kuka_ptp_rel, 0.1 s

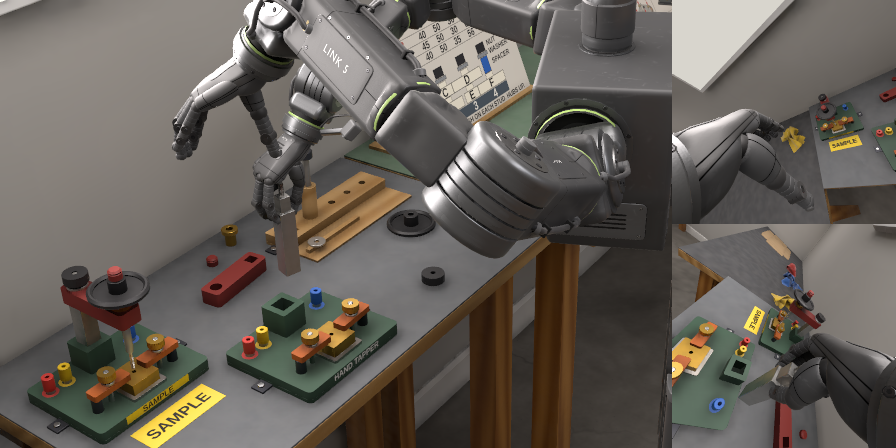R joints 98 37 -107 107 74 -42 30, 516 -35 188, 0 0 -100, 65 76 0, 20, tips 12 24 104, 20 56 105, 4 56 105, -9 36 47, -18 35 42. L joints 165 68 -130 113 101 -81 40, 441 310 472, 0 0 -100, -100 0 0, 81, tips 13 10 103, 18 -89 104, 3 -90 105, -11 -90 102, -24 -88 86. Torso joints 799. Base. Camera 3 1350 1010, 26 -83 -50, -96 -26 -7

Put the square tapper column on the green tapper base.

R: PTP_REL {A1 -0.62, A2 -1.64, A3 0.75, A4 -1.90, A5 3.62, A6 0.21, A7 -5.84}
R: GRIP(5.3)
